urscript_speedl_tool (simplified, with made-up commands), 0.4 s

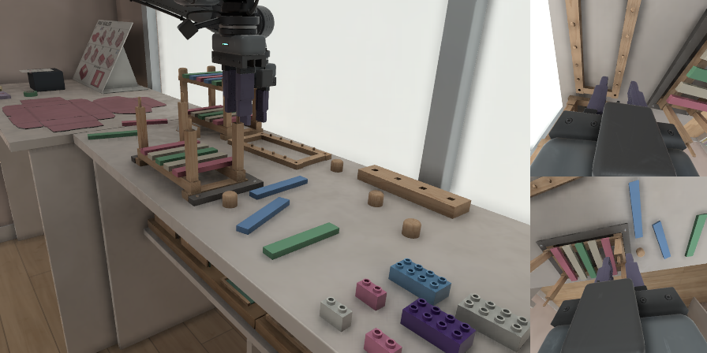R -44 156 735, 0 100 0, 61 0 -79, 26. L -22 227 952, 0 100 0, -74 0 -67, 38. Base. Camera 308, 1 36 93, 100 -2 0

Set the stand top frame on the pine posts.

right: speedl(in_tool([0.101, 0.138, -0.067, 0.00, 0.01, 0.00]), a=5)
right: rq_move(135)
left: speedl(in_tool([0.075, 0.006, 0.049, 0.00, 0.00, 0.00]), a=5)
left: rq_move(151)
set_base([0.000, 0.000, 0.000])
